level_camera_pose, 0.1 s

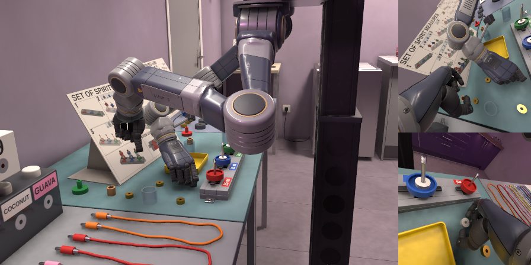R -51 451 991, 9 99 6, 51 0 -86, 19, tips 17 23 106, 17 71 107, 6 43 74, -10 41 66, -22 39 59. L -172 314 924, 0 100 0, 25 0 -97, 17, tips 17 -24 107, 17 -69 108, 6 -43 74, -10 -40 66, -22 -39 60. Base. Camera 447, -1 28 96, 100 4 0
R487613498509599506551500414019t500500500i500500500m500500500r500500500l500500500 L457579481500600500525500403017t500500500i500500500m500500500r500500500l500500500 B500500500

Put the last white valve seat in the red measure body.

R487613498509599506551500414014t500505500i500496500r500500499 Lr500501501
